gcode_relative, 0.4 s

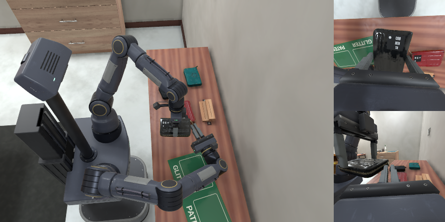R 514 32 152, -37 92 12, 93 37 0, 7. L 422 32 176, -1 -16 -99, 10 98 -16, 93. Base. Camera 324 -551 1210, 5 54 -84, 100 -9 1

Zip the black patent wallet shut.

T1 G91 G1 X2.5 Y-5.4 Z-0.1 A0.0 B0.0 C0.0 S9.1
T2 G91 G1 X0.0 Y0.0 Z0.0 A0.0 B0.0 C0.0 S86.9
